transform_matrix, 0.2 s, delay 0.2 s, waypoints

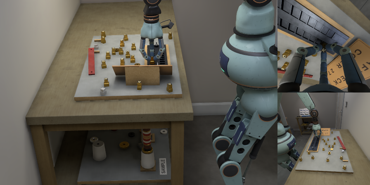R 393 65 63, 1 0 -100, -1 100 0, 12, tips 0 -13 146, 13 7 146, -13 7 146. Base. Camera 390 1538 722, 4 -87 -49, -100 -2 -4
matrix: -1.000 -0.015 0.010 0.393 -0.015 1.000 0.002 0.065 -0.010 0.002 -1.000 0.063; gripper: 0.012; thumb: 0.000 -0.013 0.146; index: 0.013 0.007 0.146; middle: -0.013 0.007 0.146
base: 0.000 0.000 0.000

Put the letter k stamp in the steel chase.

matrix: -1.000 -0.011 0.009 0.392 -0.011 1.000 0.002 0.065 -0.009 0.002 -1.000 0.058; gripper: 0.000; thumb: 0.000 -0.009 0.144; index: 0.006 0.005 0.143; middle: -0.007 0.004 0.143
base: -0.001 0.000 0.000
